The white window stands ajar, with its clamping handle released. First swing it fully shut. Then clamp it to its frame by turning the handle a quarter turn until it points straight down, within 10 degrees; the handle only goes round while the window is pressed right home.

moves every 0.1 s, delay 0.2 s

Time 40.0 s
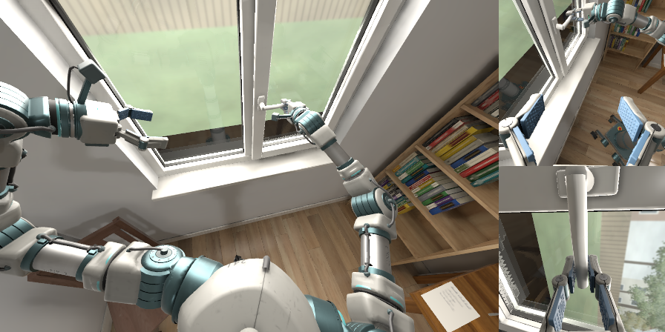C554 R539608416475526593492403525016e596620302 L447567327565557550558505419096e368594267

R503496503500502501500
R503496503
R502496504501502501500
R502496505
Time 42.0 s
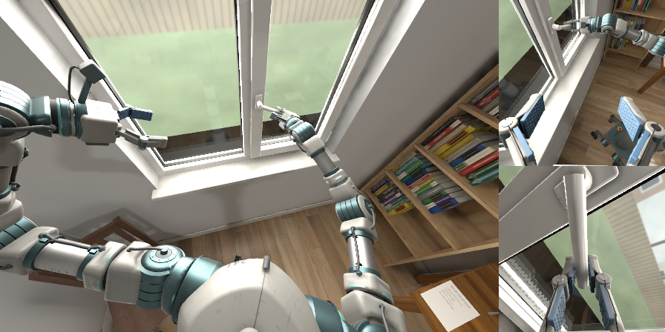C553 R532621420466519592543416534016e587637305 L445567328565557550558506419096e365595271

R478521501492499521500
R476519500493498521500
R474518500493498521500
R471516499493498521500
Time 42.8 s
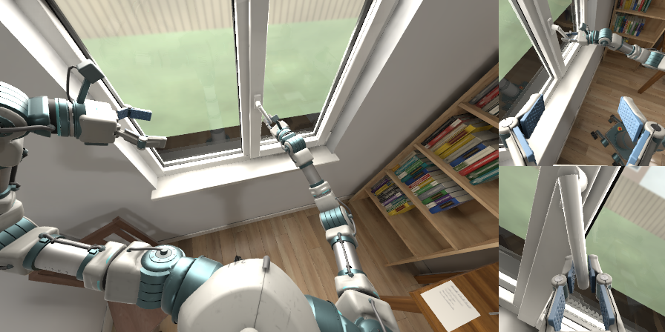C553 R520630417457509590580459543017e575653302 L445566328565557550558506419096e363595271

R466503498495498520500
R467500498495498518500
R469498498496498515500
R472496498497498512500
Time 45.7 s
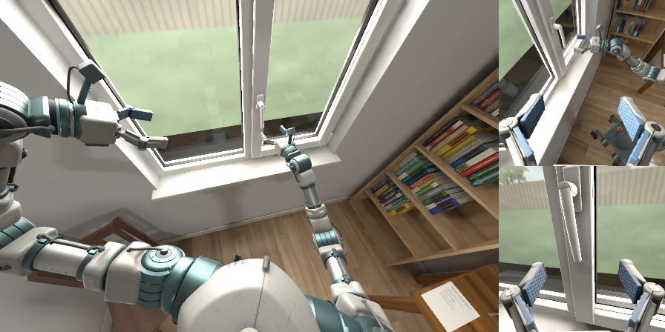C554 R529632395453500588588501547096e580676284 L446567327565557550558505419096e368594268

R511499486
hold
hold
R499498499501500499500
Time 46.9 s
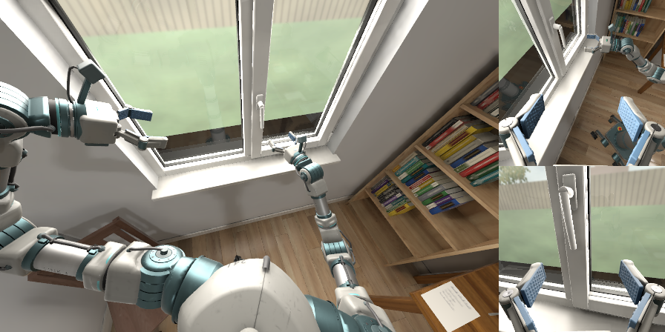C554 R534632389453500588588500547096e585678280 L446567327565557550558505419096e367594268

hold
hold
hold
hold
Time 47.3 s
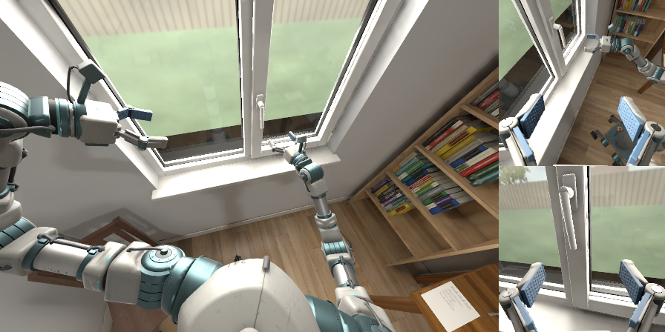C554 R534632389453500588588500547096e585678280 L446567327565557550558505419096e367594268

done
